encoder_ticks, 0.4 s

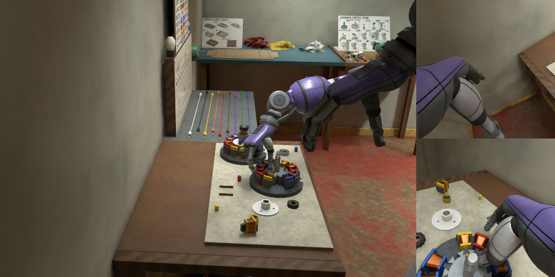R joints 42 55 -43 73 102 -50 -29, 472 -304 80, -15 33 -93, 90 44 2, 29, tips 15 15 124, 15 75 125, 6 43 74, -10 40 65. L joints 88 65 -50 124 71 -96 51, 420 242 414, 0 0 -100, -100 0 0, 96, tips 15 12 123, 21 -106 124, 4 -106 125, -13 -107 122. Torso joints 531. Base. Camera 645 870 684, 0 -92 -39, -100 0 1
2526,2679,1554,2875,3205,1478,1713,29,15,15,124,15,75,125,6,43,74,-10,40,65,3047,2782,1482,3457,2860,957,2631,96,15,12,123,21,-106,124,4,-106,125,-13,-107,122,531,0,0,2048

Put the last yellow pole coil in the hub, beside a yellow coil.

2580,2675,1491,2997,3092,1529,1921,26,15,18,124,15,75,125,6,43,74,-10,40,65,3048,2782,1483,3457,2861,956,2631,96,15,12,123,21,-106,124,4,-106,125,-13,-107,122,530,0,0,2048
